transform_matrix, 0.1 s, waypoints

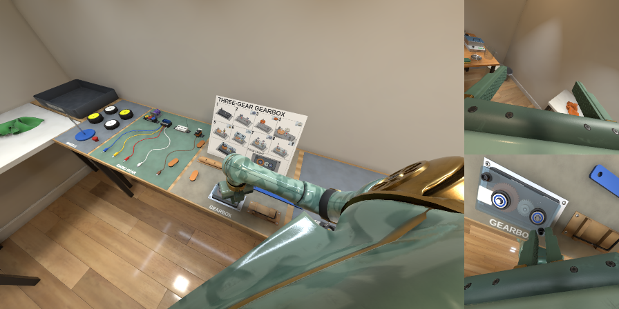R 332 -195 61, -1 1 -100, -29 -96 -1, 13. L 222 634 610, 32 95 -7, 91 -28 29, 110. Base. Head -31 48. Camera 106 -41 640, 57 -34 -75, -52 -85 0
right matrix: 0.957 -0.289 -0.006 0.332 -0.289 -0.957 0.010 -0.195 -0.009 -0.008 -1.000 0.061; gripper: 0.013
left matrix: -0.254 0.914 0.316 0.222 0.156 -0.284 0.946 0.634 0.955 0.289 -0.071 0.610; gripper: 0.110
base: 0.000 0.000 0.000
head: -0.546 0.846

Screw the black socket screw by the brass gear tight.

right matrix: 0.923 0.384 -0.009 0.330 0.384 -0.923 0.010 -0.199 -0.004 -0.012 -1.000 0.061
left matrix: -0.254 0.914 0.316 0.221 0.154 -0.285 0.946 0.634 0.955 0.289 -0.069 0.609
head: -0.544 0.846
